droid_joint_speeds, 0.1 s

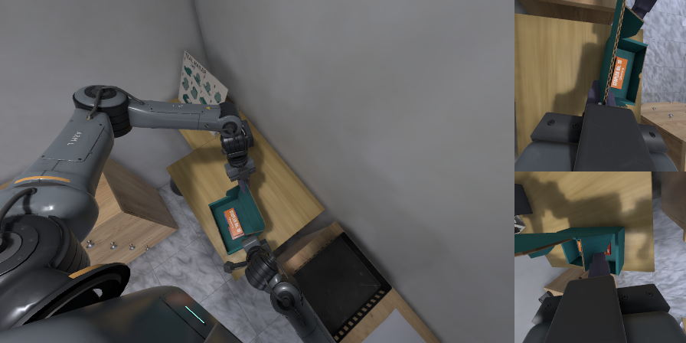R joints 7 22 -71 114 -11 -69 113, 238 79 165, 26 37 -89, -38 -81 -45, 0. L joints 62 49 -91 94 -67 11 14, 372 202 201, -31 -40 -86, -88 47 10, 7. Torso joints 634. Base. Head 35 68. Camera 207 33 942, 31 21 -93, 57 -82 0

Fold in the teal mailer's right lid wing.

[0.42, -0.18, -0.38, -0.30, 0.44, -0.04, -0.12, 1.00, 0.00, -0.01, 0.00, 0.00, 0.00, 0.00, 0.00, 1.00, 0.000, 0.000, 0.000, 0.00, 0.00, 0.00]
